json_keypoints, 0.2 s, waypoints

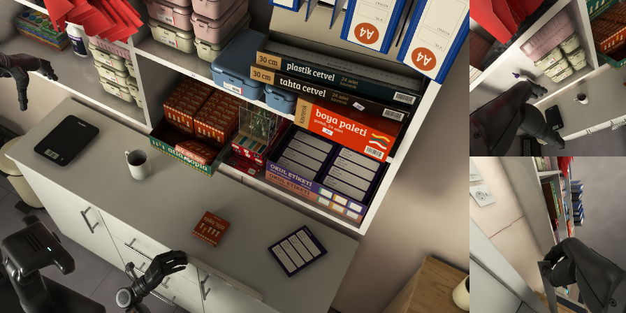R 421 -171 45, 72 -69 -8, 15 5 99, 0, tips 16 44 121, 21 56 124, 4 57 124, -12 53 122, -28 56 109. L 474 224 608, 0 0 -100, -100 0 0, 96, tips 15 12 123, 21 -106 124, 4 -106 125, -13 -107 122, -28 -104 102. Camera -74 -583 1470, 54 24 -81, 42 -91 0
{"right": {"points": [334.5, -88.7, 54.8, 419.5, -171.8, 35.6, 422.5, -170.8, 55.4], "thumb": [16.1, 43.6, 121.4], "index": [21.2, 56.3, 124.3], "middle": [4.1, 57.5, 124.5], "ring": [-12.2, 53.5, 121.8], "little": [-27.6, 55.7, 109.3]}, "left": {"points": [474.6, 223.8, 727.8, 416.3, 223.5, 607.9, 532.3, 223.6, 607.7], "thumb": [15.0, 12.0, 123.1], "index": [21.1, -105.6, 124.2], "middle": [4.0, -106.2, 125.3], "ring": [-12.5, -106.9, 121.5], "little": [-28.1, -104.4, 102.2]}}

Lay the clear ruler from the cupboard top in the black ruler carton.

{"right": {"points": [331.1, -88.8, 68.9, 416.0, -173.2, 55.6, 419.2, -170.7, 75.2], "thumb": [17.3, 52.7, 117.4], "index": [20.2, 46.3, 120.3], "middle": [4.1, 53.5, 122.5], "ring": [-12.2, 53.3, 121.8], "little": [-27.4, 56.2, 109.3]}, "left": {"points": [474.5, 223.9, 727.8, 416.3, 223.7, 607.9, 532.3, 223.8, 607.7]}}
